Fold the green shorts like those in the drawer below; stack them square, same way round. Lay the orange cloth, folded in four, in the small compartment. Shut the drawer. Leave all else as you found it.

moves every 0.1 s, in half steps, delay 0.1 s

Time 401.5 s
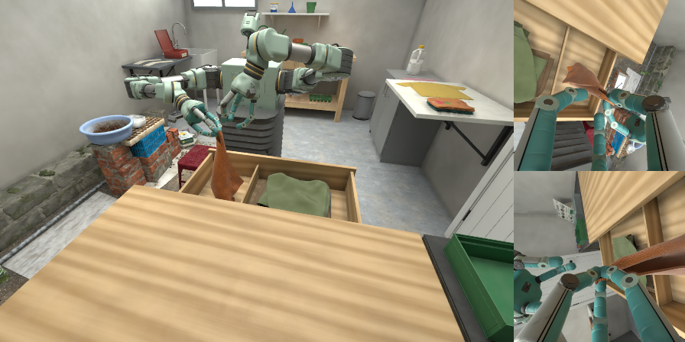C534 R463585435573538443506580560000t500496648i505505648m490508648e368570515 L479572429457589487432458440041t500528646i525486647m475485646e567535466

hold
L501498504
L499498504
hold
hold
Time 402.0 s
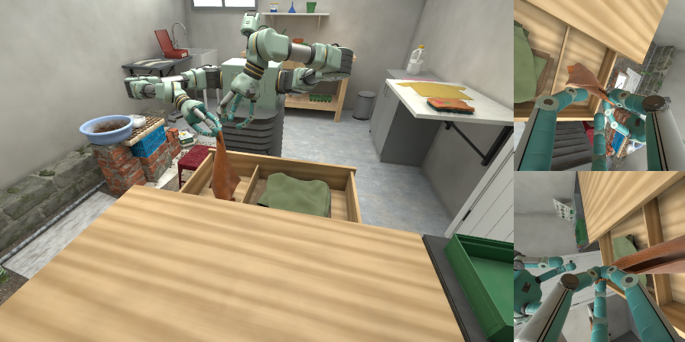C534 R463585435573538443506580560000t500496648i505505648m490508648e368570515 L479573429457589487432458440041t500528646i525486647m475485646e567535466

L500498502
hold
hold
hold
R501494504e503498497 Le498496499
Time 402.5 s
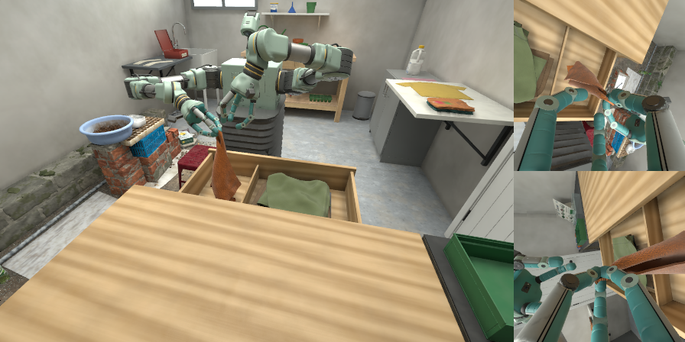C534 R463585435573538443506580560000t500496648i505505648m490508648e368570515 L479573429457589487432458440041t500528646i525486647m475485646e567535466

R501488504e503492497 Le499494496
R501478504e503484497 L500498502e501490496
R503472503e503476497 Le503492493
R502466501e503470495 Le502490491
R502460501e503464495 L503500503e504488491
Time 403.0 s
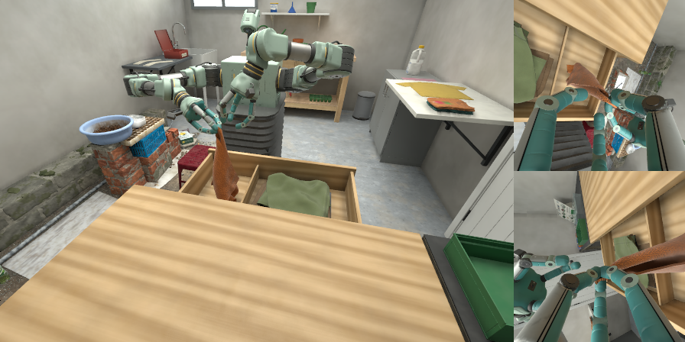C534 R463581435573538443506580560000t500496648i505505648m490508648e368566515 L479573429457589487431458440041t500528646i525486647m475485646e568533465

R502454501e503460497 Le504484491
R501452504e503456497 Le504482491
R501448504e501454498 Le504482489
R501446504e501450498 Le502480489
R503446503e503450497 L500500502e502480489
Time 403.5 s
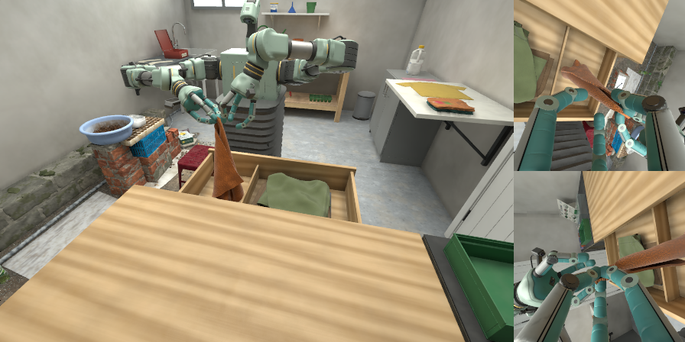C534 R463570435573537443506580560000t500496648i505505648m490508648e368556515 L479573429457589487432458440041t500528646i525486647m475485646e569529463

R503446503e503450497 Le502480489
R502448501e503452497 Le502480489
R500450502e503454497 Le500480492
R500456502e503460497 L501498504e500482492
R501462504e501466498 Le499486494
